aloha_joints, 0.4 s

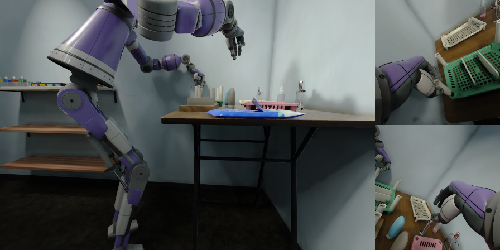R joints 27 51 2 122 65 -40 -8, 517 -232 1001, 50 29 -82, 71 41 58, 24, tips 15 27 125, 23 66 125, 6 67 126, -10 40 66. L joints 67 46 -36 87 54 -65 5, 600 272 890, 0 0 -100, -95 31 0, 14, tips 14 -31 124, 24 -58 126, 6 -61 125, -10 -43 56. Torso joints 436. Base. Camera -24 -887 806, 41 90 -16, 91 -41 0
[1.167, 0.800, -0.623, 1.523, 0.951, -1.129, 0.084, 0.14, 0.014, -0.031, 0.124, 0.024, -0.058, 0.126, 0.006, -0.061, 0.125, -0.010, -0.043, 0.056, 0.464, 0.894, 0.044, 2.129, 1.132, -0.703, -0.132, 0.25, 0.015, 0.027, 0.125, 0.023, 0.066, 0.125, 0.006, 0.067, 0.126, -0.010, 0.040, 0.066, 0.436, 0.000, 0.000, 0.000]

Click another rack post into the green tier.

[1.161, 0.799, -0.625, 1.525, 0.942, -1.120, 0.086, 0.00, 0.017, -0.046, 0.120, 0.022, -0.050, 0.123, 0.006, -0.055, 0.123, -0.010, -0.043, 0.056, 0.464, 0.894, 0.044, 2.129, 1.132, -0.703, -0.132, 0.26, 0.015, 0.027, 0.125, 0.023, 0.066, 0.125, 0.006, 0.067, 0.126, -0.010, 0.040, 0.066, 0.436, 0.000, 0.000, 0.000]
